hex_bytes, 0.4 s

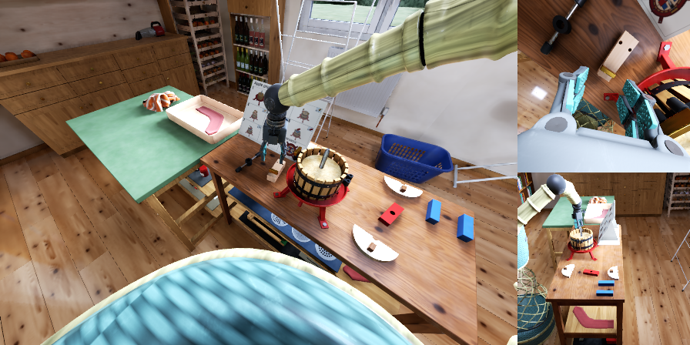R 57 472 518, -1 100 0, 98 1 -20, 60. Camera 1375, 0 74 67, 100 0 0

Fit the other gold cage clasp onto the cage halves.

7DC8419BD802801AF6767
